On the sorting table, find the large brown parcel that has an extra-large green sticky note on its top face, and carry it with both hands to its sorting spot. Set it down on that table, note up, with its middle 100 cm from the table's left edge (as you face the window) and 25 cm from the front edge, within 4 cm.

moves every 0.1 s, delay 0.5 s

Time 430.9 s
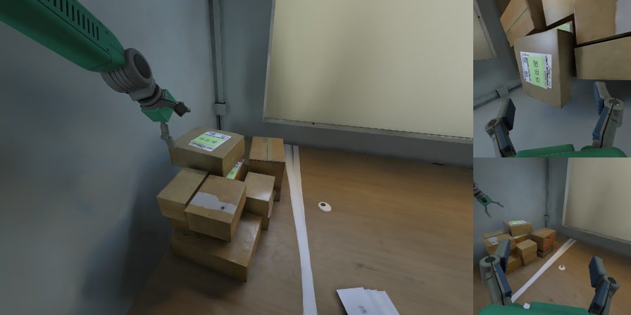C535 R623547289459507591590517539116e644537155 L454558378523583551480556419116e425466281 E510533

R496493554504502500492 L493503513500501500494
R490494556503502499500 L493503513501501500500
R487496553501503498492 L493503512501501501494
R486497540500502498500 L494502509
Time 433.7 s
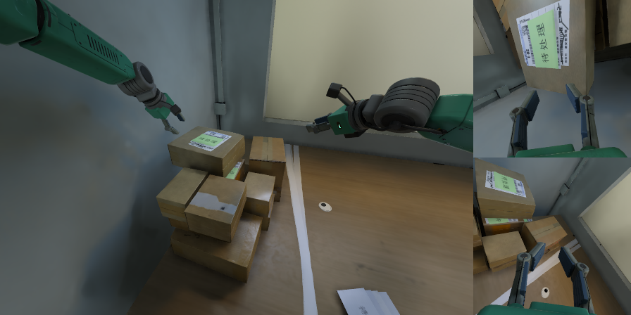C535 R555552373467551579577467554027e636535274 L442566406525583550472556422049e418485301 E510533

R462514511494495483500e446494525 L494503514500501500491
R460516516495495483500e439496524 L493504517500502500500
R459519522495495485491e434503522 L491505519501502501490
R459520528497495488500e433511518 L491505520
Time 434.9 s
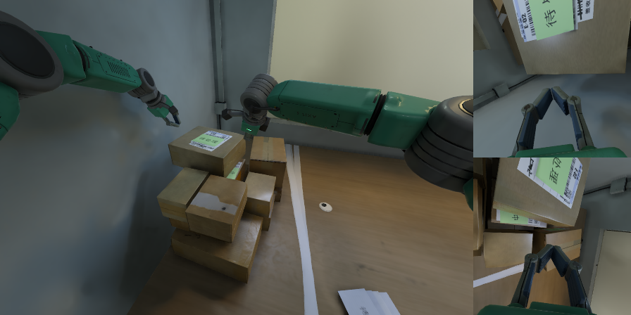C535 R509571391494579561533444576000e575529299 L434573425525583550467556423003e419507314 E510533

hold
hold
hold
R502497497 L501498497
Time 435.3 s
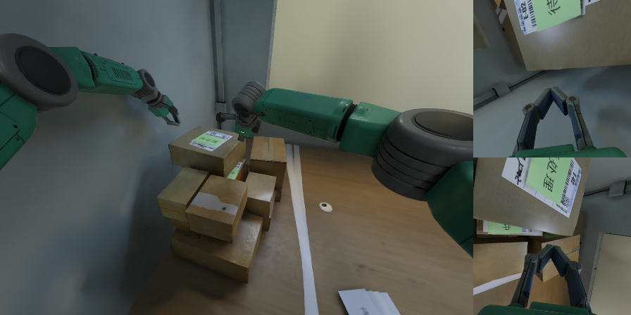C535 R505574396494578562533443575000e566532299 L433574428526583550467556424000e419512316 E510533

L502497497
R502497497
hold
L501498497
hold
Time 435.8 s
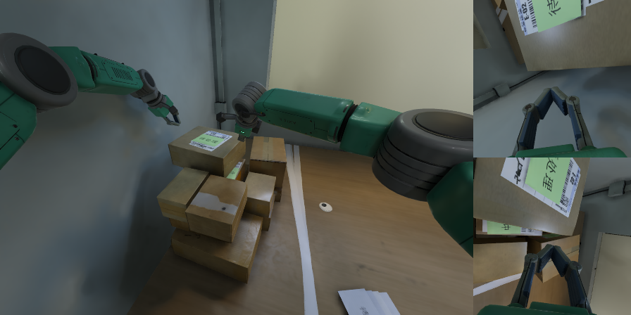C535 R505574397494578562533443575000e567532299 L433574428526583550467556424000e419511316 E510533

R501502497 L501502497
R501509497 L501508497
R502520498 L501520497
R502531499 L502531497500501500500
R500537499 L504538496499501500500
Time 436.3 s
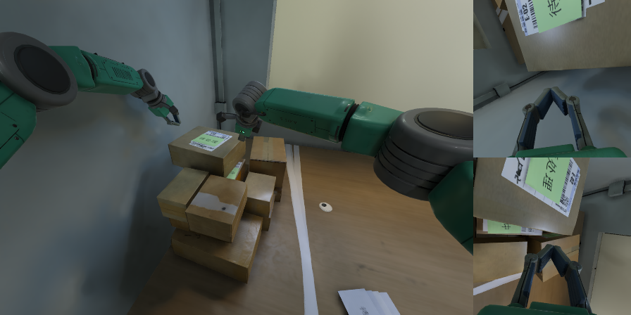C535 R505574396494578562533443575000e567532299 L433574428526583550467556424000e419511316 E510533

R497537500 L506537495
R491526502 L510525493499502498500
R487512503500500500500 L514511491499503497500
R485501504 L514501491499502497500
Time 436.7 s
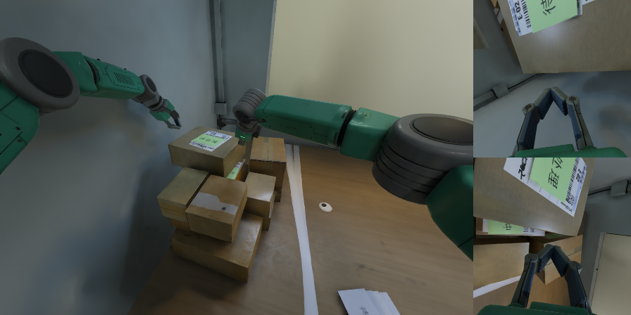C535 R505580396494578562533443575000e567534300 L433579428526583550467556424000e419513317 E510533

R487497503 L513498491499502497500
R488497501 L514498492
R488498499
hold
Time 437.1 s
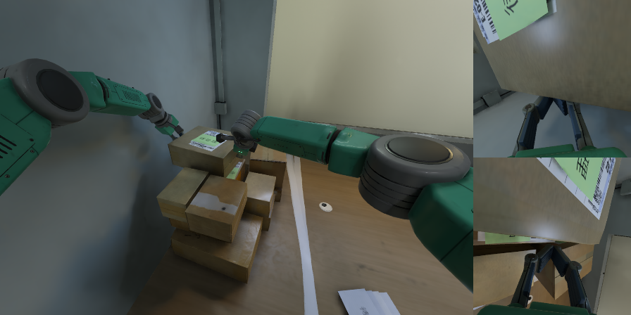C535 R502593398494578562533443575000e564542300 L436593426528583548466555424000e418519318 E510533

hold
R488491496 L514492494
R489484496 L514485494
R489471496 L515472493
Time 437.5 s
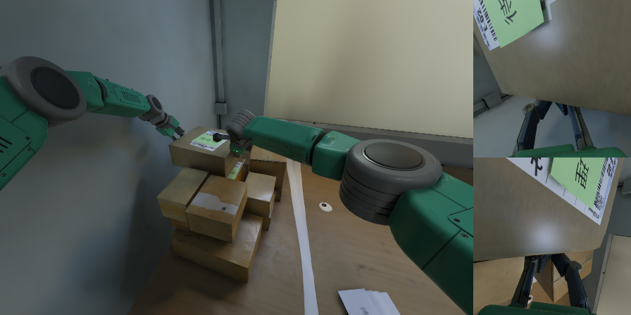C535 R501594400496579562534443575000e556544299 L437593425530583548466556424000e418519318 E510533

R490461493 L515463491
R491456490 L517457488
R493458487 L518459485
R493467488 L518467486
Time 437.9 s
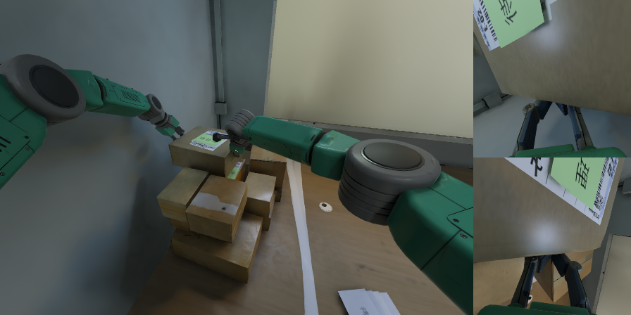C535 R501593400497579562534443575000e555543298 L437592425530583548466556424000e418518318 E510533

R492477491 L517477488
R490487494 L515488491
R489492496 L514494493
hold
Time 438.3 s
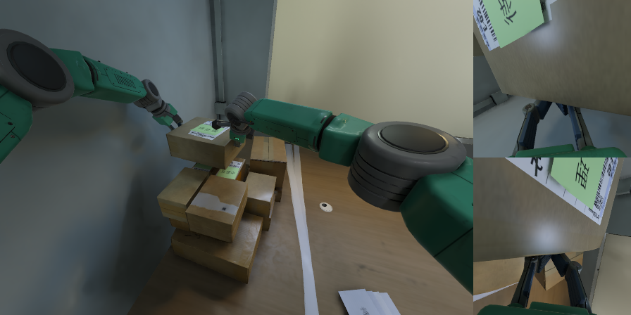C535 R502580398497579562533443575000e558537298 L438579424530583548466556424000e419511315 E510533

R489495497
hold
B499496498
B498489495
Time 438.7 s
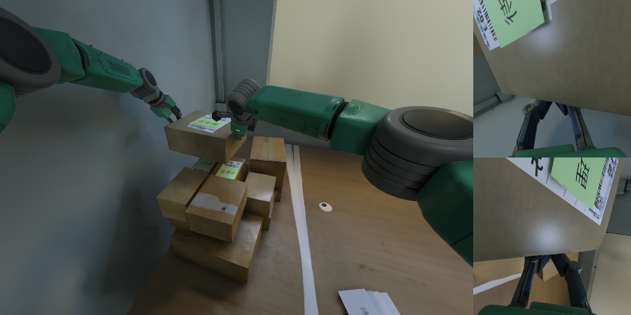C535 R502573396496579562534443575000e561531298 L438573422530583548466556424000e418504313 E510533

B497480492
B496471488
B495462484
B493455481
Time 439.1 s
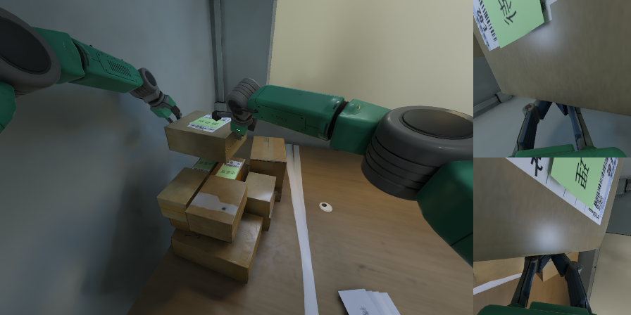C535 R502573396497579561534443575000e561531298 L438573422530583548466556424000e418504313 E510533

B492449479
R492495494 B491444476
B490439473
B489435471
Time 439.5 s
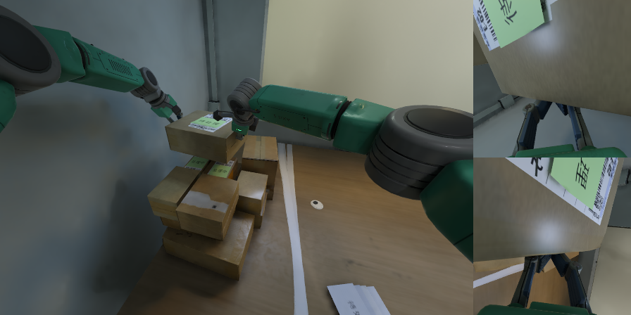C535 R504573396497579561533443575000e564531299 L440573422530583547466556424000e420503312 E510533

B488431470
B488428469
B487426468
B487425468
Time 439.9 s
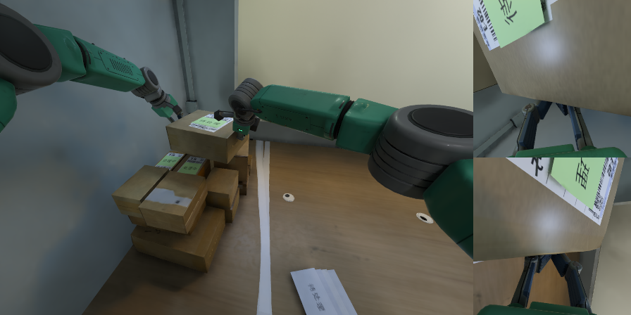C535 R504573396496579562534443575000e562531300 L440572422530583548466556424000e417503312 E510533

B487426468
B488429469
R487495497 B489431470
B489435471
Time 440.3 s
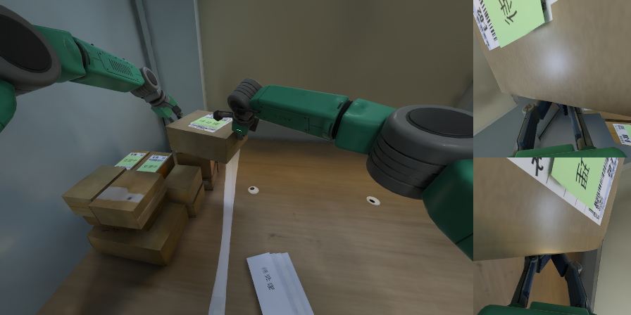C535 R504573396496579561534443575000e560531300 L440573422530583547466556424000e416503312 E510533

B490439473
B491445476
R486495497 B492450479
B493457481
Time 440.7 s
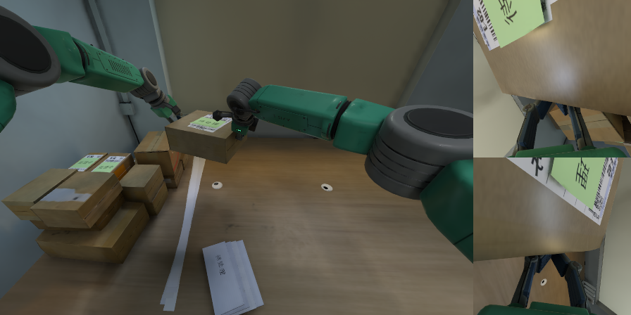C535 R503573396496579562534443575000e558531300 L439572422529583548466556424000e414504312 E510533

B494465484
B496473488
B497481492
B499490496
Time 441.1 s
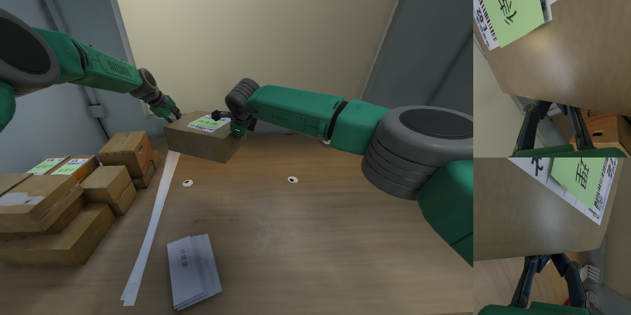C535 R502573396496579562534443575000e557531300 L438572422529583548466556424000e414504313 E510533

hold
hold
hold
hold
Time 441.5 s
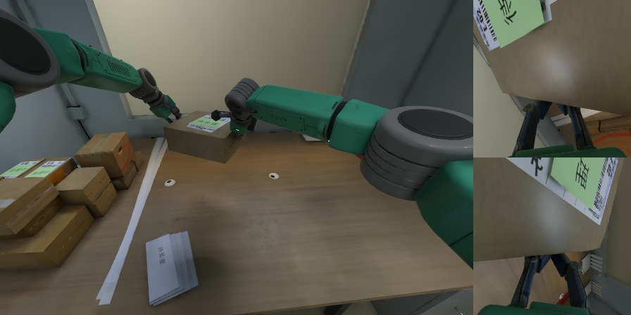C535 R501573397496579562534443575000e557531299 L437572422529583548466556424000e415504313 E510533

hold
hold
hold
hold
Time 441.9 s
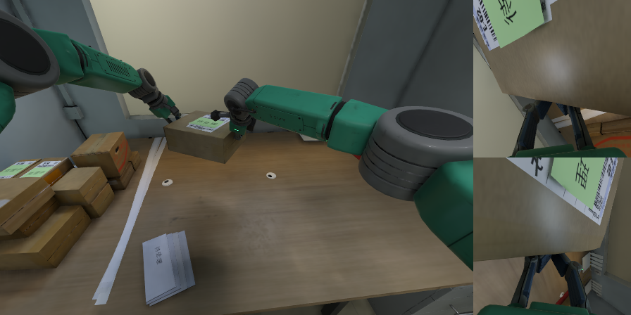C535 R501573396496579561533443575000e560531298 L437573422530583548466556424000e417504313 E510533

hold
hold
R491499494501497502500 L515499490499501498500
R495504491501496502500 L518504484499500498500
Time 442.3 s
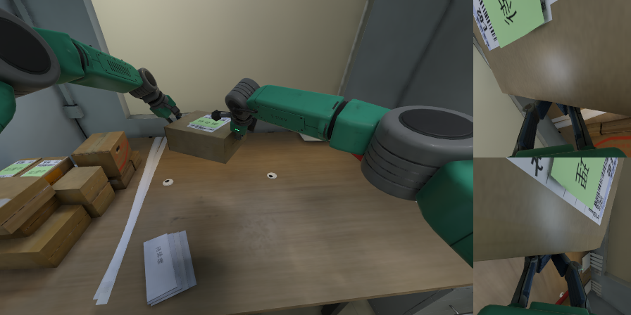C535 R502573396497579562533443575000e561531298 L438573422530583548466556424000e419504312 E510533

R502512486502494502500 L523512475499499498500
R508519481502492503500 L528519467499497498500
R512525477501491503500 L531525460499496498500
R514528475500490503500 L533529456499495498500
R514530474500490503500 L532531454499494498500
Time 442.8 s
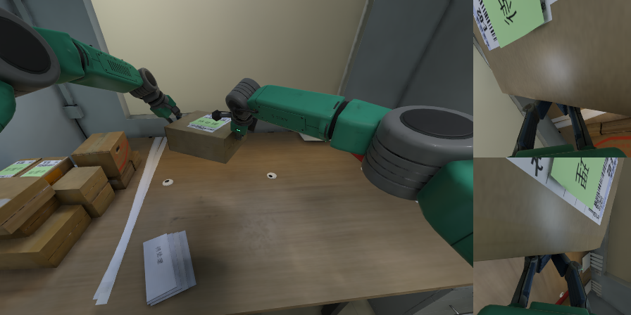C535 R502573396496579561533443575000e562531298 L439573421529583548466556424000e419503312 E510533

R514531474501490503500 L532532454498494498500
R513531475501490502500 L532531455498495498500
R512531475500490502500 L532532456499495498500
R512529475500490502500e527521493 L531532456499494499500
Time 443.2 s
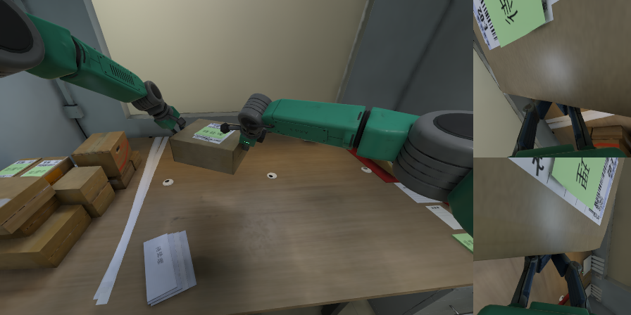C535 R509582390492578562528442577000e578533299 L444582412527582550472556422000e420496308 E510533

R512530474500489503500 L532532456499494499500
R512529475501490503500 L532531456499494498500
R512530475501490503500 L532532456499495498500
R511530474501490502500 L531532457500495498500
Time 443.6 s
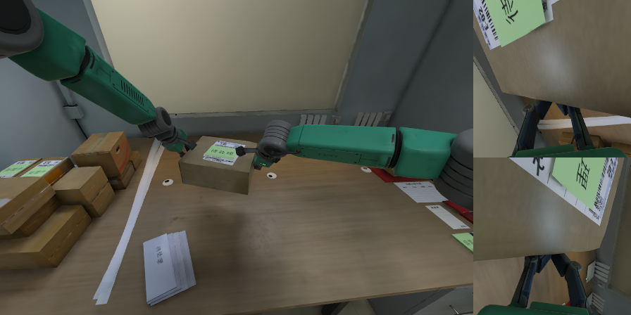C535 R519597381486578560520443579000e594538297 L452596396521583552481556419000e426492306 E510533

R510529474500490503500 L531532458500494498500
R510529475500490503500 L531531459500494498500
R509529477500490503500 L530531461500495498500e534524505
R506530479501492502500 L527531467500496498500e530527506
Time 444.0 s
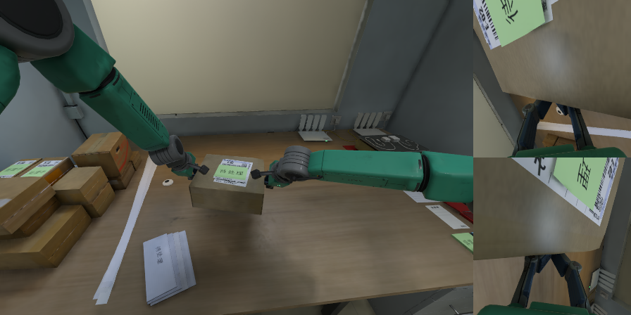C535 R529611373479579558511443581000e607546293 L460610380515583554490556418000e435493307 E510533

R502528483501493502500 L523530474500498499500e523529507
R497527487 L518528483500499498500e514529509
R493523491500496502500 L514525489500500498500e508528509
R490519494 L511521494e504525508
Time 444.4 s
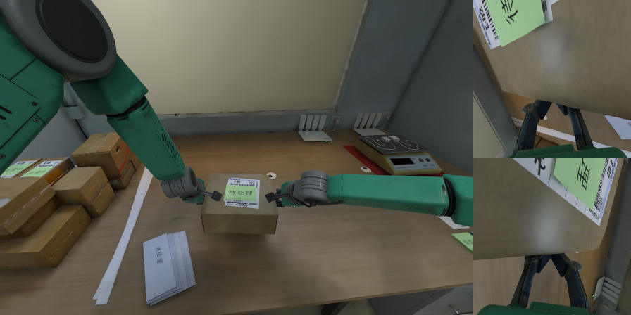C535 R538625364473579555502443582000e618552288 L469624364509583556499556417000e446499310 E510533

R488516495 L509518496500501498500e504522506
R487512496 L508513498e502518505
R487507496 L508509499
R487501496 L508503500
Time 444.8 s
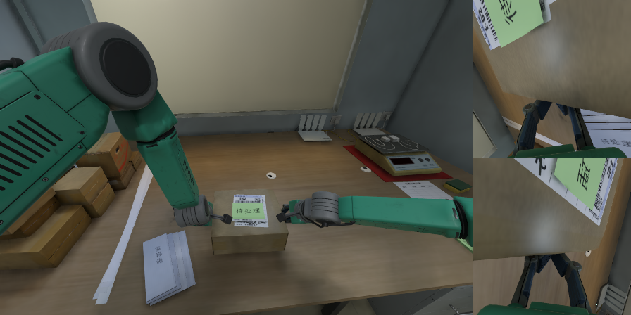C535 R543639359469579553496443582000e622559284 L475638354506583556504556417000e455510313 E510533

hold
hold
R494498497 L502500500
R501497497500497503510 L495499499500502498510
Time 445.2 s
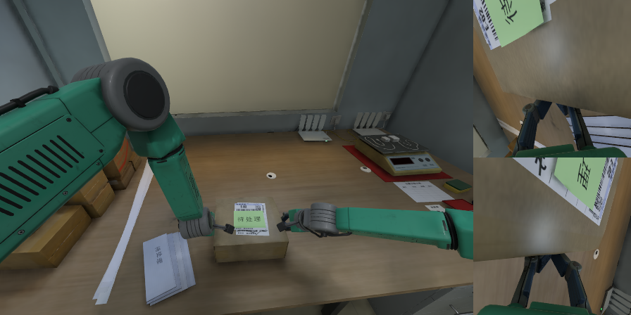C535 R544648358469579553495443582000e621564283 L476647352505583555505555417000e456518315 E510533

R513492496500498502504e512494493 L483493497500501499504
R524483494500500501537 L473484494500500500540
R524467489500500500500 L476467488501500500540
R517453484500500500540 L483453484501500499540
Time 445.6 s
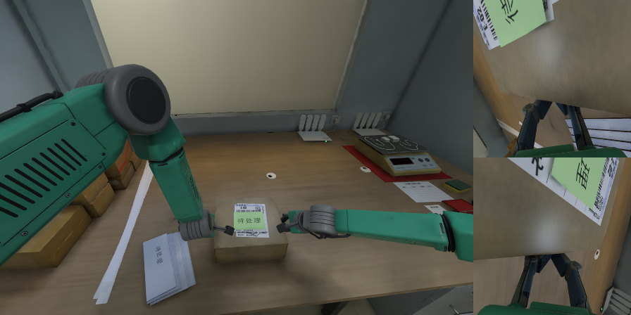C535 R544649358469579553495443582000e621565284 L476648352505583556505556417000e456520316 E510533

R512444482500500500540e522466486 L488445481500500500540
R511445481500500500540e521466484 L489446481500500500540
R510448483500499500540e517469485 L490449483500500500540
R509454485499500499540 L491455485500500500540
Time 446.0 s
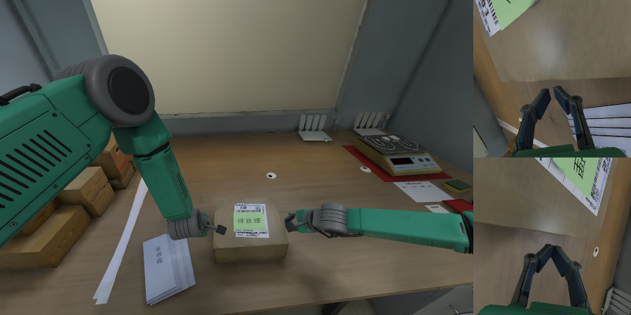C535 R551644356466578553495443582008e626563281 L469644350507583556504555417010e450517317 E510533

R505465489499500500540 L493466489500500500540e499469475
R502478493499500500540 L495479492499500500540e501481483
R501490496500500500538 L497490497499500500517e502492492
Le501498498
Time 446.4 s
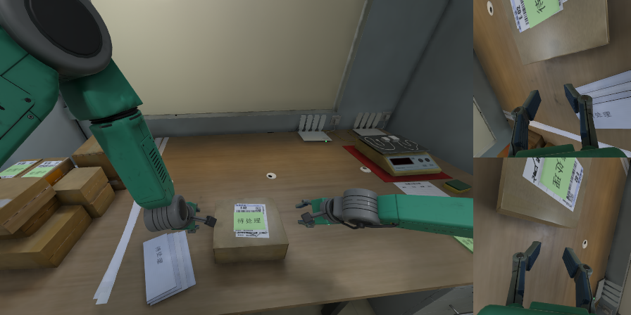C535 R557623350466577553495442581041e636550274 L464623343507582556504556417056e443498310 E510533

hold
hold
hold
hold
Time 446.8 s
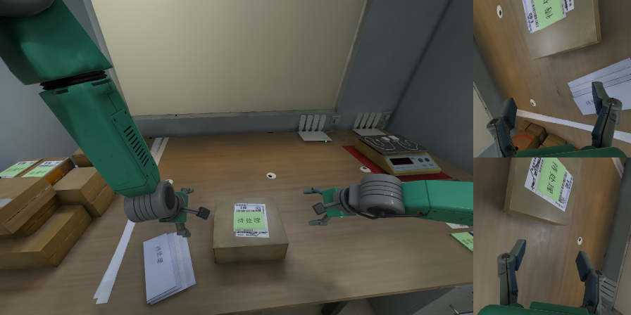C535 R559611346466578552495443582081e641541270 L462611339508583556504556417114e441484300 E510533

hold
hold
R498498500 L498499499
R497498500 L498499500
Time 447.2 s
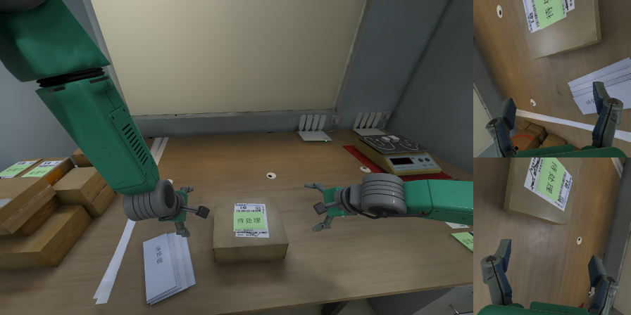C535 R559611346466578553495443582114e641540269 L462611339508583556504555417114e441483299 E510533

hold
hold
hold
hold
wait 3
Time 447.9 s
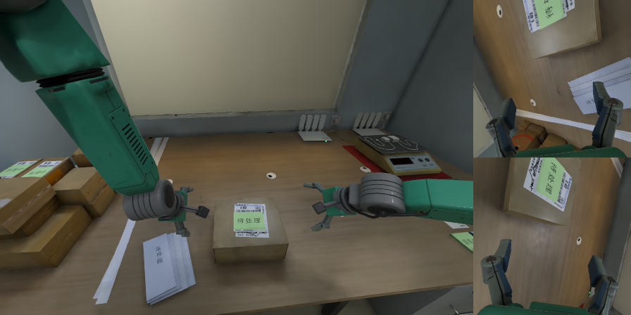C535 R559611346466578553495443582114e641540269 L462611340508583556504555417114e441483299 E510533

hold
hold
hold
hold
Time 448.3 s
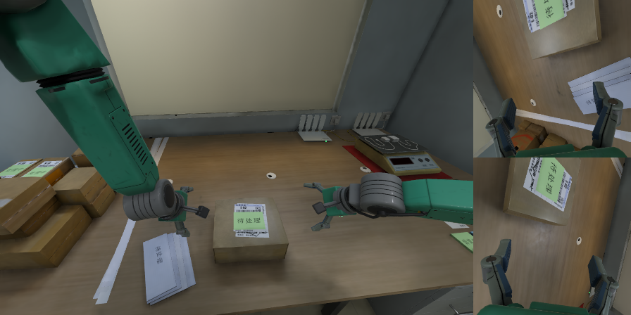C535 R559611346466578553495443582114e641540269 L462611340508583556504555417114e441483299 E510533

hold
hold
hold
hold
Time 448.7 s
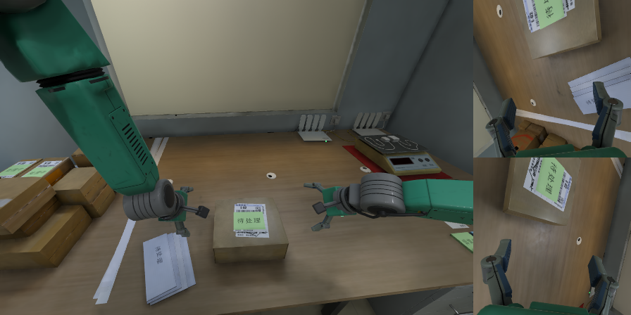C535 R559611346466578553495443582114e641540269 L462611340508583556504555417114e441483299 E510533

done
